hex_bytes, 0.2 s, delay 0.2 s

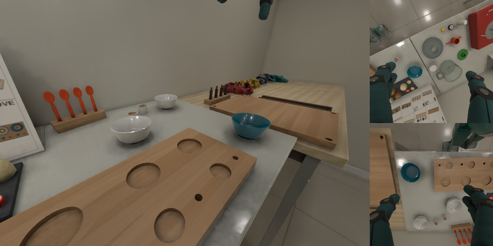R 106 -81 274, 0 100 0, -69 0 -73, 120, tips 0 -70 145, 12 68 147, -12 68 147. L -456 -136 -343, -26 96 3, -93 -24 -29, 126, tips 0 75 145, 12 -74 147, -12 -74 147. Base. Head -47 26. Camera 214, 0 45 89, 100 0 0

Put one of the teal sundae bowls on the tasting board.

8008008008008008000AF80080080080080080080080080080080080080080080000080080080080080080080080080080B7897E0800800
